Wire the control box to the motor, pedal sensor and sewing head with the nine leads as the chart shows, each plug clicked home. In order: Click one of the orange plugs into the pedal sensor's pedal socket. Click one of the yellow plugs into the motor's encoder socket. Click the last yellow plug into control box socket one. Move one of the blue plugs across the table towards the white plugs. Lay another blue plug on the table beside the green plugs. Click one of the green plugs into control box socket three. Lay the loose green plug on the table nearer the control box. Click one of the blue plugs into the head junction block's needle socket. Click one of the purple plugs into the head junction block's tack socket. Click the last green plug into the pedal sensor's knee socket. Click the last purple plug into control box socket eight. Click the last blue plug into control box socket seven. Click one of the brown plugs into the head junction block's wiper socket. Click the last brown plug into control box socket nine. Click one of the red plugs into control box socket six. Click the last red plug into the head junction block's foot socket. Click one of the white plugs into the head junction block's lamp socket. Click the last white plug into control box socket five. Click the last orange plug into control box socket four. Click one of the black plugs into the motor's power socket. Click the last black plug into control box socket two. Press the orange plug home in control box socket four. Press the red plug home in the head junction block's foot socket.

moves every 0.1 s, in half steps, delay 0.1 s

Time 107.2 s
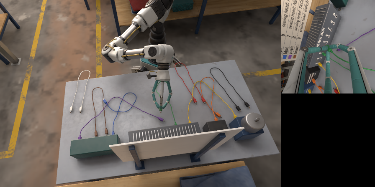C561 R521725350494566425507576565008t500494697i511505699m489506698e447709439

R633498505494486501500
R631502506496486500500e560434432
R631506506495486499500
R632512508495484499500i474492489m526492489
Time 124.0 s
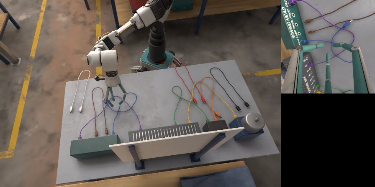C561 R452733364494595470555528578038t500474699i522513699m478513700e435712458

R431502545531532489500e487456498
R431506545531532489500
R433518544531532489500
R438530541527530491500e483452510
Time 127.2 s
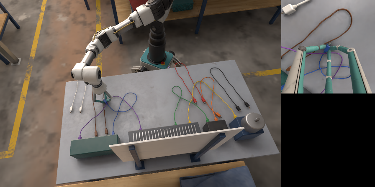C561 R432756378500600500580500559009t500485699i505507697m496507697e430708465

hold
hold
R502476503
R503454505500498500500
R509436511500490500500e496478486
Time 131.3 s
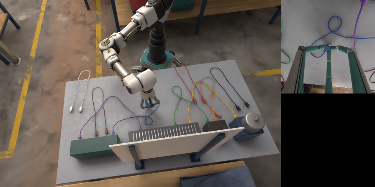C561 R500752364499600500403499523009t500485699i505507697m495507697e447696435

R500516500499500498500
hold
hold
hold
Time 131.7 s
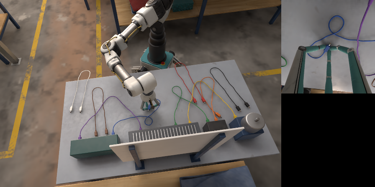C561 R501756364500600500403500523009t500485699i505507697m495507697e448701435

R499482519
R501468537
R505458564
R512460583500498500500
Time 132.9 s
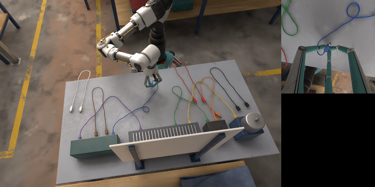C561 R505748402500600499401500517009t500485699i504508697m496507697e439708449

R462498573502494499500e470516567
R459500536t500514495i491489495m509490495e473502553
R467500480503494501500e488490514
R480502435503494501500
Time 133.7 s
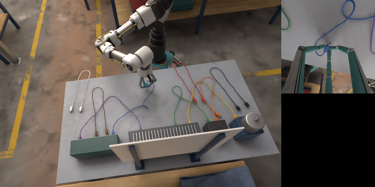C561 R498748397500600501401500511009t500485699i505507697m495507697e436708454

R522502396498494501500t500517495i488488494m512489494
R526502399497494499500t500519494i486487493m514487493
R526510401t500521493i483485491m516486491
R525520409497496499500
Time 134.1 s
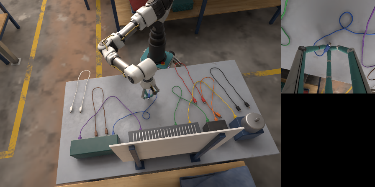C561 R501749379500600501400500507009t500485699i505507697m496507697e442703442

R519530426
R512532449
R504524475
R501510490t500515495i491489495m509490495
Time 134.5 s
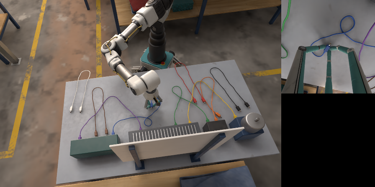C561 R505755366500600501400500506009t500485699i504507697m496507697e449700434

hold
hold
hold
R500476507497498499500
R498452513496496500500
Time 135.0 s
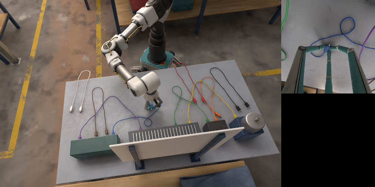C561 R505755365500600500400500505009t500485699i505507697m495507697e449700433

R498420517491488501500
R500400523488480500500
R510388524484474500500
R524386525484472500500
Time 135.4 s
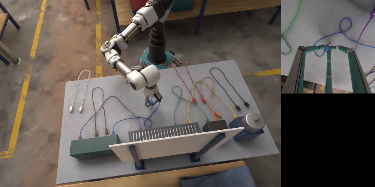C561 R505745367500600496400500499009t500485699i505507697m495507697e448699434

R548396523483472503500
R571410518483470503500
R591432516483472503500
R604448511484472500500
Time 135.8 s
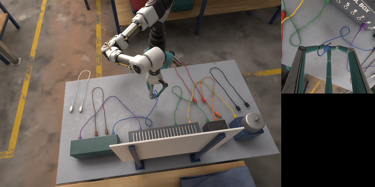C561 R512727369501599485402498482009t500485699i505507697m495507697e451697431

R612462509486472499500
R614472505486474499500
R617478501
R617482498495492499500
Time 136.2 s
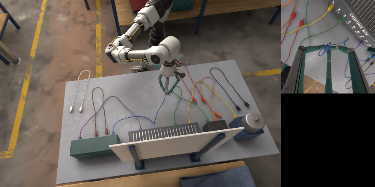C561 R531719370503597477406495467009t500485699i505507697m495507697e459691424

R619486493
R617492489
R616496488
R610498486
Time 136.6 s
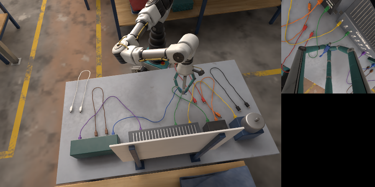C561 R551717368504597475407495464009t500485699i505507697m495507697e472683415

R595498488
R572498492
R542498496
hold
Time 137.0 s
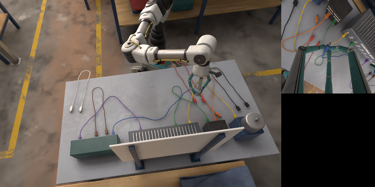C561 R569718366504597475407495464009t500485699i505507697m495507697e485675410

hold
hold
R486500520
R473504537
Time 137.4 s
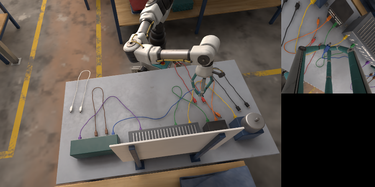C561 R571718365505597475407495463009t500485699i505507697m495507697e486674409

R453512562
R441516577
R433520588
R429520593t500516495i489489495m511489495
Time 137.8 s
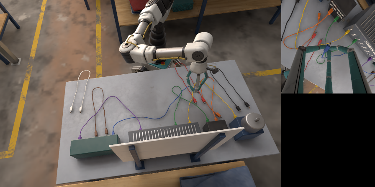C561 R565720373505596474407495463009t500485699i505507697m495507697e479679412

R429524593504500502500t500518494i487488493m513488493
R427524589508500502500t500520493i485487492m515487492
R420528577511500503500t500521492i483486491m516486491
R412534563515500503500
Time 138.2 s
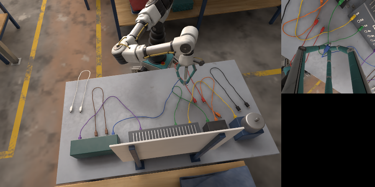C561 R552724389505597475407495463009t500485699i505507697m495507697e467687418

R406540537516500504500t500518494i487488493m513488493
R402546511516500504500t500515495i490489495m510489495
R404548482516500504500i491489495m509490495
R408550461516500504500
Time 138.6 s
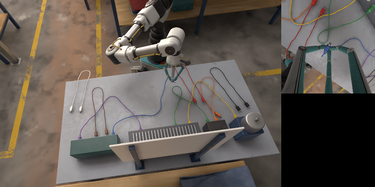C561 R537731397503599483407497463009t500485699i505507697m495507697e456698427

R419550441516500504500
R430548425516500504500
R449544409514500504500
R465542400514500504500
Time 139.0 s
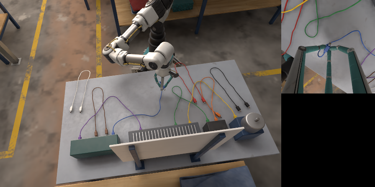C561 R522740388502600494407499463009t500485699i505507697m495507697e450704434

R481546400i489489495m511489495
R489550407t500518494i487487493m513488493
R493550430t500520493i485486492m515486492
R497544455i483485491m517486491
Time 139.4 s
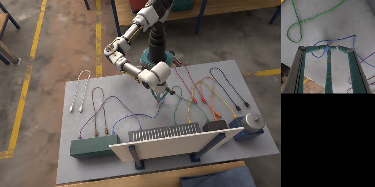C561 R517749372500600501407501463009t500485699i505507697m495507697e454701429

R501528478
R500514493t500514495i491489495m509490495
R500502500
hold
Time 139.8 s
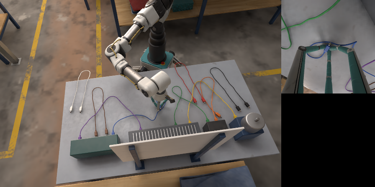C561 R517755365500600501407500463009t500485699i504507697m496507697e455700428

hold
R499474503
R500450504e505486492
R506420506e511478487
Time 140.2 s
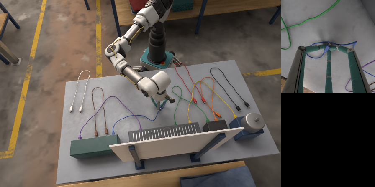C561 R517755365500600500407500463009t500485699i505507697m495507697e455700428

R514402512
R531396521
R550402533
R570422545500498500500
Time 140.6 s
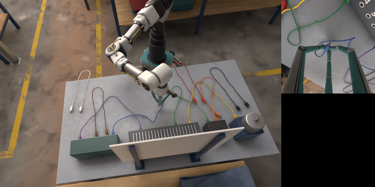C561 R519740366500600500407500463009t500485699i505507697m495507697e458697425

R583442554501492502500
R587462558501480502500
R587474558500466500500
R587480558500458500500
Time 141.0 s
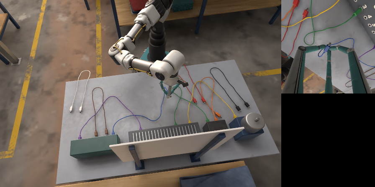C561 R532729374499600500409499458009t500485699i505507697m495507697e464691420

R586482559502456499500
R581484563502454499500
R574490570502454499500
R554500580501454497500
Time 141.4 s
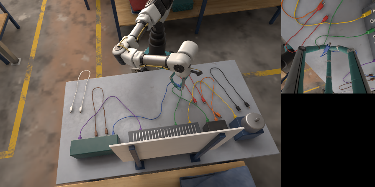C561 R547726384499600500423499437009t500485699i505507697m495507697e471685416

R531512588502456499500
R500524591502456499500
R476532589502456499500
R457540585502454499500e447544531
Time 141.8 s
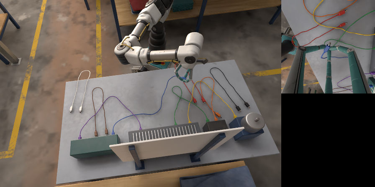C561 R554728398499600500443499418009t500485699i505507697m495507697e472684415

R450544581502456499500e437546539
R448554573500458500500
R449560567500464500500
R453574558500474500500
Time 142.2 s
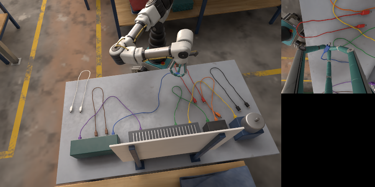C561 R546736412500600500467499406009t500485699i505507697m495507697e463692421

R459584549
R469580534
R480564521
R488538512
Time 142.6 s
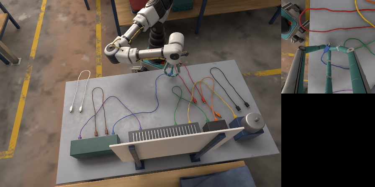C561 R539750420500600499478499403009t500485699i505507697m495507697e454700429

R495518508
hold
hold
hold
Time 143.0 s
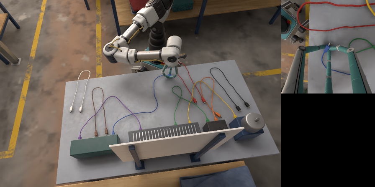C561 R538756422500600500478500403009t500485699i505507697m495507697e451701432

Rt500511497i493492497m507492497
Rt500504499i497497499m502497499
Rt500499500i501500500m499500500
Rt500499500i501501500m499501500
Rt500499500i502501500m498501500
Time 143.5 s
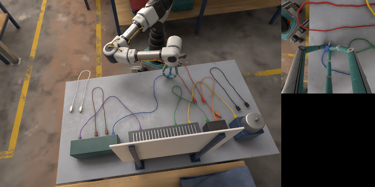C561 R538756422500600500477500403011t500483699i505508698m495508698e451701432

Rt500498500i502501500m498501500
Rt500495499i507503500m492503500
Rt500492499i511503501m487504501
Rt500494500i510503502m488503502
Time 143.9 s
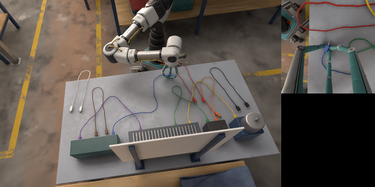C561 R538756422500600500477500403018t500480699i508509698m492510697e451701432

Rt500498501i507501502m493501502
R499496503t500502501
Ri502500500
R499494503m500499500
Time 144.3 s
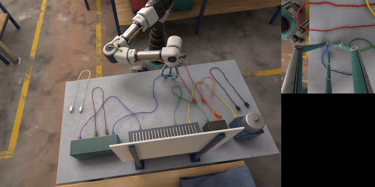C561 R538756422500600500477500403035t500475700i519512700m480512700e452701432

R501490502
R501482502502502499500
R498472501503506498500
R498466501508512493500
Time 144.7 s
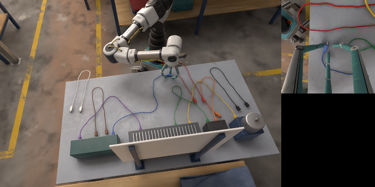C561 R538754422500600500477500403034t500476700i520512699m480512700e452701431

R496468500512522488500
R495474499516530484500
R492478498519534482500
R493482500520536479500t500503500i498498500m503499500e472530542
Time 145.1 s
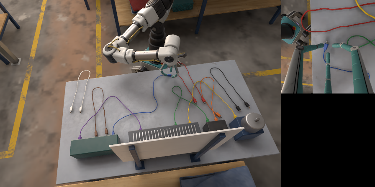C561 R538749421506600506467507406034t500476700i520512699m480512700e450704434

R493482500520538479500t500505498i494496498m506496498
R491482501520538479500t500502500i498499500m502499500
R488482500520538479500t500505498i494497498m506496498
R488484500522536478500t500499501i502501501m498501501
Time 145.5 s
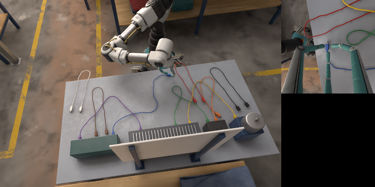C561 R538746422521597515449524417025t500480699i516509698m484509699e445709441

R484490500523536480500
R480496502521536481500
R480504502521538481500
R480508502520538479500
